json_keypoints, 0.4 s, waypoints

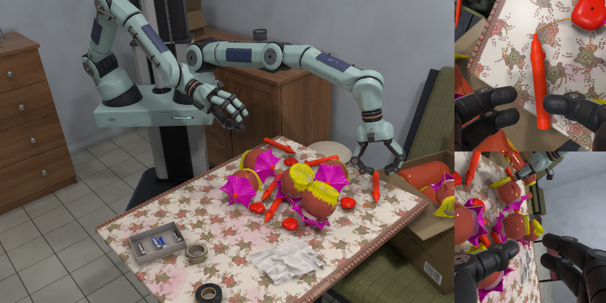R 568 412 951, 47 78 -40, 46 17 87, 31, tips 0 -28 177, 15 26 178, -15 26 178. L 606 851 771, 25 17 -96, -20 -95 -22, 29, tips 0 27 159, 15 -25 160, -15 -25 160. Camera 1801 545 1562, -86 -13 -50, -10 99 -8
{"right": {"points": [511.9, 318.0, 999.3, 556.8, 407.7, 928.8, 580.1, 416.4, 972.9], "thumb": [0.0, -27.5, 176.9], "index": [15.2, 25.6, 177.7], "middle": [-15.2, 25.7, 178.1]}, "left": {"points": [576.7, 831.4, 885.6, 601.2, 827.7, 765.7, 611.2, 874.8, 776.4], "thumb": [0.0, 26.9, 158.5], "index": [15.2, -25.1, 159.6], "middle": [-15.2, -24.7, 159.9]}}

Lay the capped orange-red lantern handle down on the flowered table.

{"right": {"points": [511.9, 318.0, 999.1, 556.6, 407.8, 928.5, 579.8, 416.8, 972.8], "thumb": [0.0, -28.3, 176.9], "index": [15.2, 26.0, 177.7], "middle": [-15.2, 26.4, 178.1]}, "left": {"points": [571.3, 832.5, 961.0, 593.0, 827.5, 840.5, 603.4, 874.7, 850.5], "thumb": [0.0, 26.5, 158.7], "index": [15.2, -25.2, 159.5], "middle": [-15.2, -24.6, 159.8]}}
